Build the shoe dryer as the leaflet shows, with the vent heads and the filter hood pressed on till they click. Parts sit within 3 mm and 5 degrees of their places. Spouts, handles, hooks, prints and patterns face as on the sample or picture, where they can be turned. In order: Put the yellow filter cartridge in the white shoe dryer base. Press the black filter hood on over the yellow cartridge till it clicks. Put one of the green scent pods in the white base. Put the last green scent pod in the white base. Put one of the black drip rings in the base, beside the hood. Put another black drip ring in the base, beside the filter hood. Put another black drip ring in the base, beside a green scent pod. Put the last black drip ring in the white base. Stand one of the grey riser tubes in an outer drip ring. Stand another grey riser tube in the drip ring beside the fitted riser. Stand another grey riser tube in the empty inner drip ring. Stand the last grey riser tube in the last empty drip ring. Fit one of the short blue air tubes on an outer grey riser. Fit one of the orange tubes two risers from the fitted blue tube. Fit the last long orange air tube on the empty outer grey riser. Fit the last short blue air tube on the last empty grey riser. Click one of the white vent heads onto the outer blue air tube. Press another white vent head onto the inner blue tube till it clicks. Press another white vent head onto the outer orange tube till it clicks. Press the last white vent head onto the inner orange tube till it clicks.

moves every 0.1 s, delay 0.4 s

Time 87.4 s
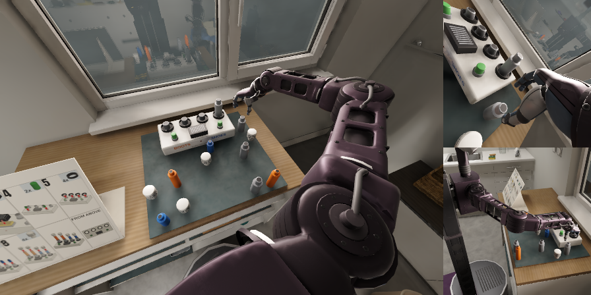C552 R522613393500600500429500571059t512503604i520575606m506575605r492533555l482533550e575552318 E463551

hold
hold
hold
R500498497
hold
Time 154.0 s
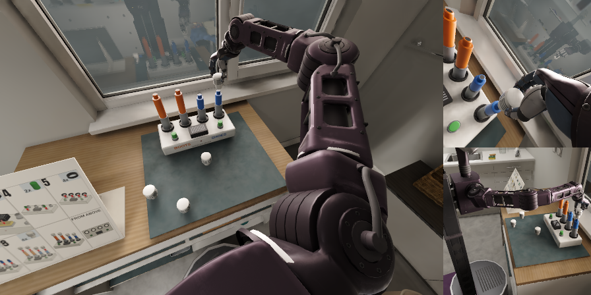C552 R495580404500600500434500575033t513515604i520561605m505560605r492535548l482535543e551535329 E463551

R500500495499501500500
R501501495498501501500
R501502494498500502500
R502502494499500502500
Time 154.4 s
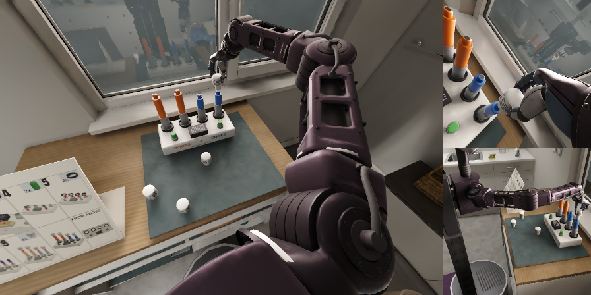C552 R494580405500600500434500575033t513515604i519561605m505560605r492536547l482535543e551535329 E463551

R502504494
R501506495
R500509495
R501511495
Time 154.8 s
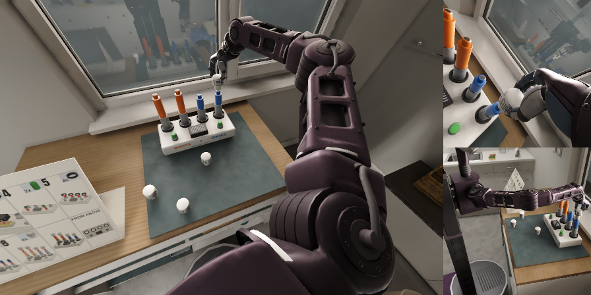C552 R495580404498600498434500575033t513515604i519561605m505560605r492536547l482535543e551536329 E463551

R501512495
R502511495
R502510495t503535487i498482494m500484494r499501500
Rt504536486i498481494
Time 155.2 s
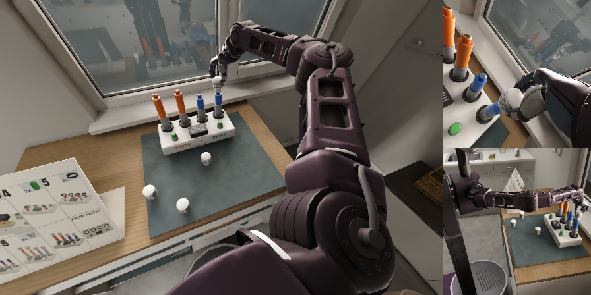C552 R495584405497600498434500575033t513515604i519561605m505560605r492536547l482535543e551537329 E463551

hold
hold
R502508496
R503511496
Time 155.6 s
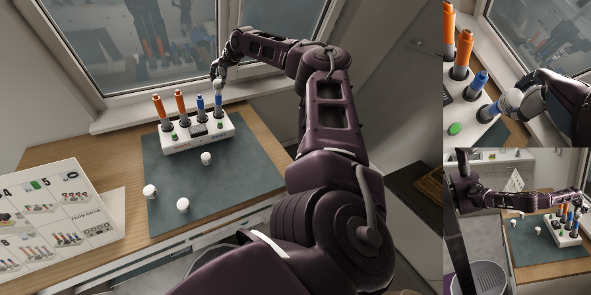C552 R495585405497600499434499575033t513515604i519561605m506560605r491536547l482535543e551539330 E463551

R503514496499500499500
R503515496
R503515496i499482495m499483493
hold
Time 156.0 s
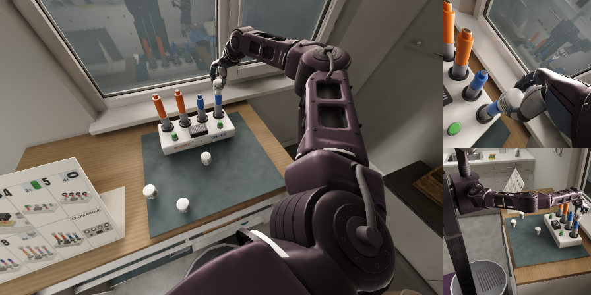C552 R495586406497600499434499575033t513515604i519561605m506560605r491536547l482535543e551539330 E463551

R503510496
R502507495
R501506495
R501505495
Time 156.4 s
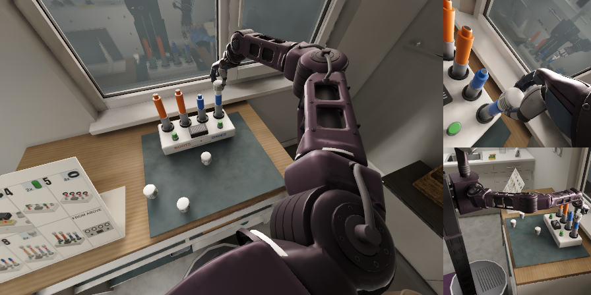C552 R495587406496600499434499575033t513515604i520561605m506560605r491536547l482535543e551540331 E463551

R501504494
hold
hold
R501503494t502528492i498486497m499487496
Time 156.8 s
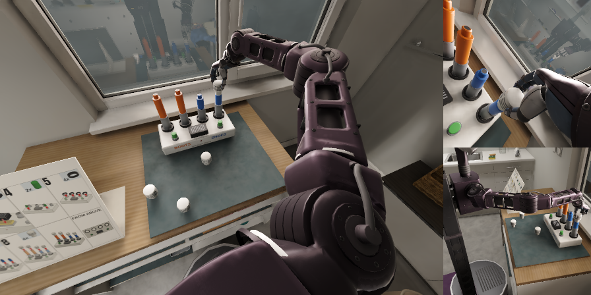C552 R495587406497600498434499575032t513515604i521561605m506560605r491536547l482535543e551540330 E463551

R500501495t501510499i499495500m500495499
R500500495t500499500i500501500m500501500
R500500495t500497500i500503500m500503500
R500499494t500496500i500505500m500505500
R500496494t500485500i500517500m500517500r500498502l500500501
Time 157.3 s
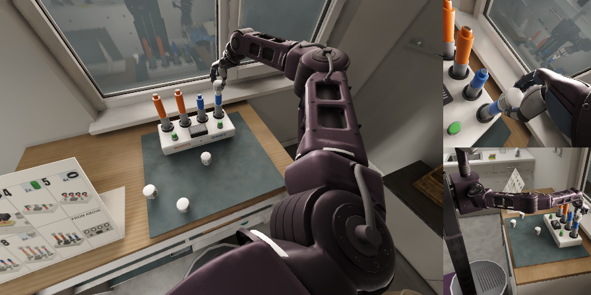C552 R495587405497600498434500575033t513515604i521561605m505560605r491536547l482535543e551539330 E463551

R500486493i500514500r500499502l500499504
R500477490t499491500r500498505
R496476474t499499500i499502500r500499503l500499502e498491499
R492481457500499500500l500500501e510490495
